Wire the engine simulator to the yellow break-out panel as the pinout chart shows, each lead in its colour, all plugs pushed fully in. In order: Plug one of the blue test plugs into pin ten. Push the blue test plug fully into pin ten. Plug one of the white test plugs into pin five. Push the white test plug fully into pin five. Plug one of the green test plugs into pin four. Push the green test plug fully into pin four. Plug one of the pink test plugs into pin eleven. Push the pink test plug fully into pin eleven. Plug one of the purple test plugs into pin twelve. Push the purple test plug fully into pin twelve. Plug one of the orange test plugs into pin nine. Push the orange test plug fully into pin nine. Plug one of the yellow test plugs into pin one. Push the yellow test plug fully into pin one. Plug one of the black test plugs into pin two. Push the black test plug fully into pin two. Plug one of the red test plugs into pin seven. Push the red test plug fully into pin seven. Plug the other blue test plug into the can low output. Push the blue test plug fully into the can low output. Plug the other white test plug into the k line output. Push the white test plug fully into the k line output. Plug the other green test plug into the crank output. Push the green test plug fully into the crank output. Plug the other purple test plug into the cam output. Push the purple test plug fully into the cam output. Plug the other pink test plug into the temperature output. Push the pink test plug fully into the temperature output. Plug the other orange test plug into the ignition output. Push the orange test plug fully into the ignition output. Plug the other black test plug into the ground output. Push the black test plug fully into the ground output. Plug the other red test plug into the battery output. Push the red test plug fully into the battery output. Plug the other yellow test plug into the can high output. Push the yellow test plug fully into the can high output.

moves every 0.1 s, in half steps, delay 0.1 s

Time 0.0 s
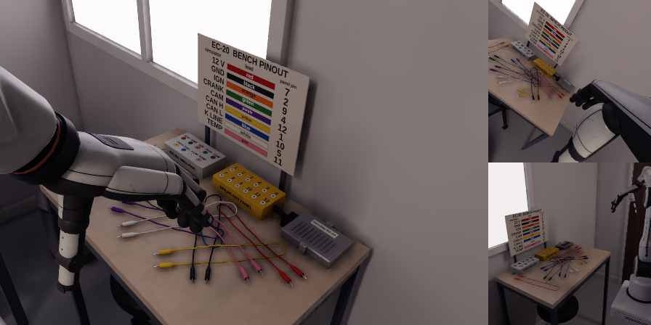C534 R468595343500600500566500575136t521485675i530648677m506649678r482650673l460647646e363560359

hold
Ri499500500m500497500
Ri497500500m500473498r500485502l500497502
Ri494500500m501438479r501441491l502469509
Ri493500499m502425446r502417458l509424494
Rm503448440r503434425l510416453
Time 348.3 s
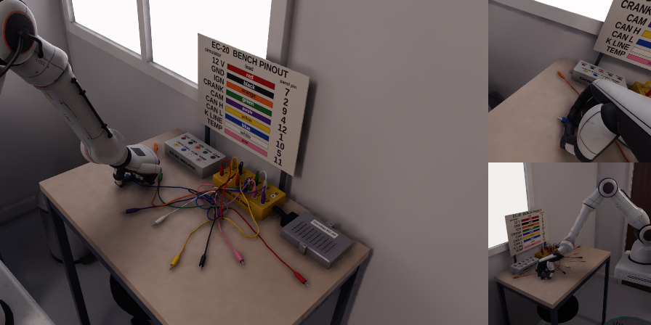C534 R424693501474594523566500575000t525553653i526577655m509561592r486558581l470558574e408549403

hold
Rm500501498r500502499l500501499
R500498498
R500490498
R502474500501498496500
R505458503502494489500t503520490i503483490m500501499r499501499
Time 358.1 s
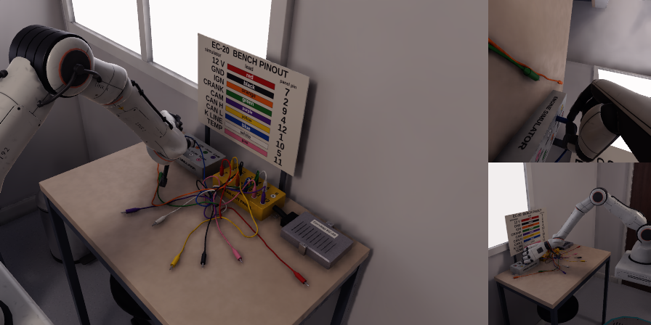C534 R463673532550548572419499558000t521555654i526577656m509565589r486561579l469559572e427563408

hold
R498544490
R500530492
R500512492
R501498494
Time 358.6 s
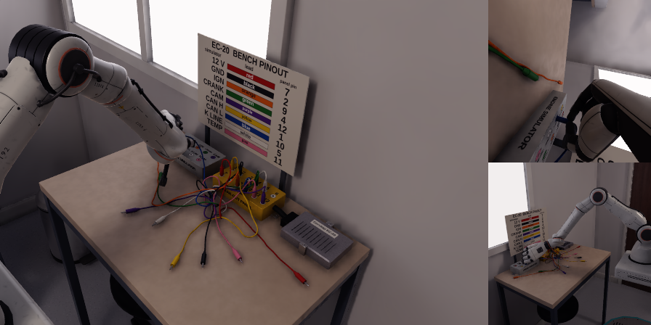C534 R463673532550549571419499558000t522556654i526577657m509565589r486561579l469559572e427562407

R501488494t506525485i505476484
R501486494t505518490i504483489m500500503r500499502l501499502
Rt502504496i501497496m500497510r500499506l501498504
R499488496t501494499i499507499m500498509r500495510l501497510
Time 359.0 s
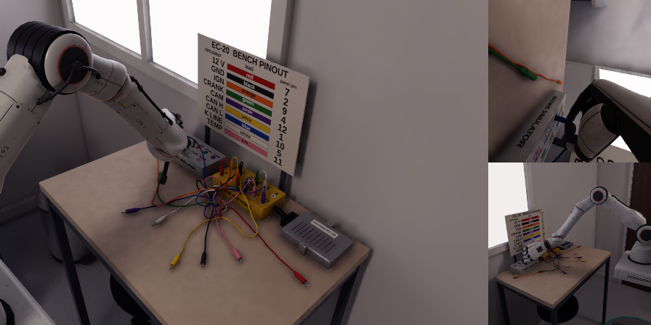C534 R463672532551550570419500558000t524555655i526577657m509563593r486560582l469558574e426561407

Rt500493500i499509500m499499511r500497510l501498506
Rt500492501i499508501r500499507l500499503
Rt499495501i499503501m500499505r500500503l500500503
Rt500499500m500500503r500500502
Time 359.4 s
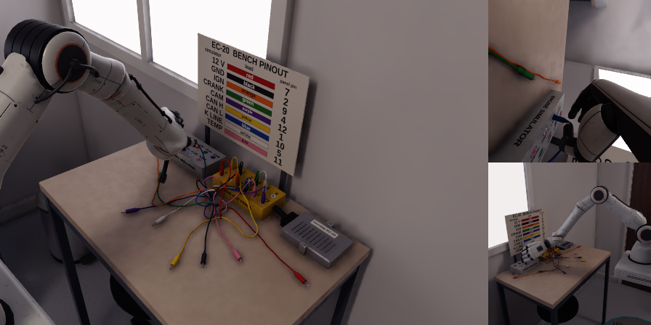C534 R463671532551550571419500558005t525547655i525586656m509562604r486557593l469556582e426560406

Rt500501500i500499500
R499496494l501500502
R493490487
R485482476501498504500
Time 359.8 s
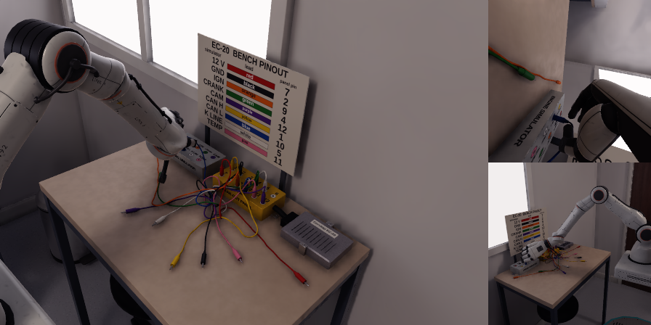C534 R463671531551550570419500558005t524548655i525586657m509562606r486557594l470556584e426560406

R479472465498496509500
R478468449495496517500
R479470433491494528500
R487482421487492539500
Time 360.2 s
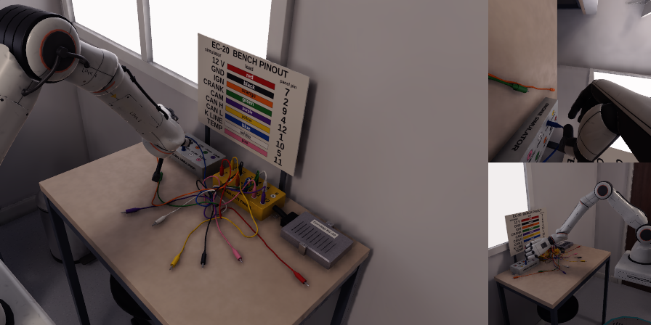C534 R457665521542558570417492556004t524548655i525586657m509562606r486557594l470556585e425551398

R495494413480490547500
R503506410473490550500
R508512407467490549500
R510516406460490546500
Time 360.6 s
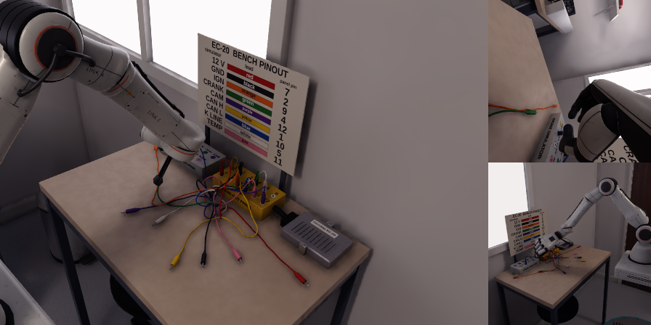C534 R456666502513579560420473553004t524548655i525586657m509562606r486557594l470556585e431549391

R513518408453490542500
R512518412447490533500
R508520417444490525500
R508520423443490519500
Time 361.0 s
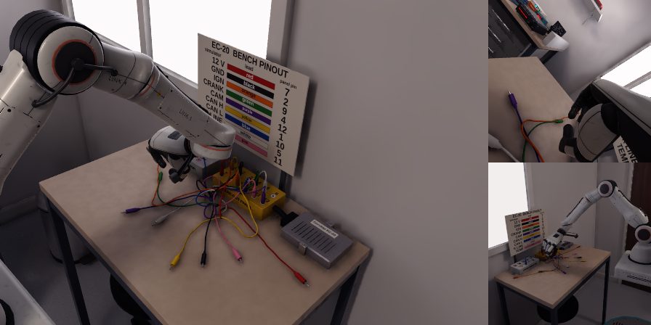C534 R457671481488595528422474557004t525548655i525586657m509562606r486557594l470556585e438553391

R506522426440492514500
R504524434444494507500
R501526443452494503500
R501526453460496502500
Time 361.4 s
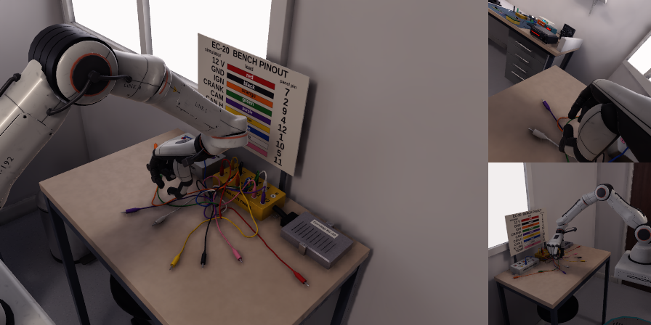C534 R457676467481598493421490560004t525548655i525586657m509562606r486557594l470556585e440558394

R502520469474498501500
R501510482486498501500
R500504490494498499500
R499500496498500498500
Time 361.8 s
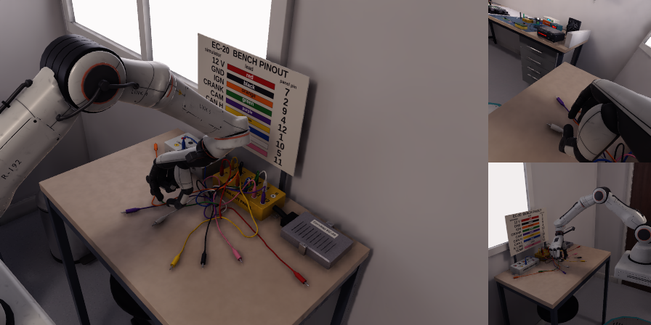C534 R458680460481595476420499560004t524548655i525586657m509562606r486557594l470556585e442562397

hold
hold
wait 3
R498500500
hold
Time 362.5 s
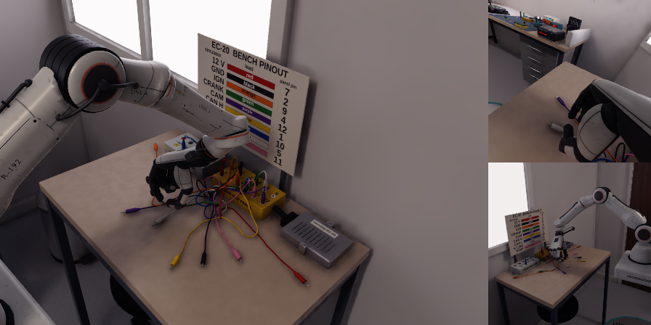C534 R458680460481595475420500560004t524548655i525586657m509562606r486557594l470556585e442562397

hold
hold
R497508494
R494518491
R493532487
